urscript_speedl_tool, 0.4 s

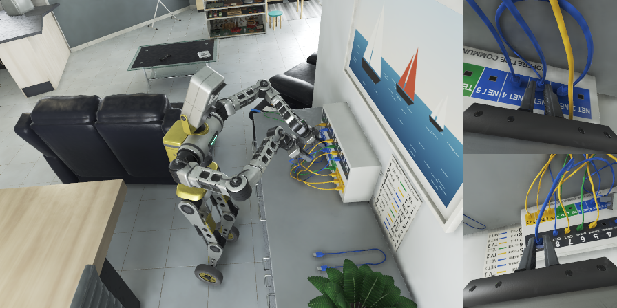R 254 936 973, 69 72 0, -1 1 100, 15. L 394 1105 1250, 72 70 1, -1 0 100, 17. Base. Camera 2114, -7 67 74, 99 10 0

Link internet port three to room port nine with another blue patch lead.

speedl(in_tool([0.000, 0.000, 0.000, 0.00, 0.00, 0.00]), a=5) # right
rq_move(255) # right
speedl(in_tool([0.001, 0.000, -0.006, 0.01, -0.01, 0.00]), a=5) # left
rq_move(186) # left
set_base([0.000, 0.000, 0.000])
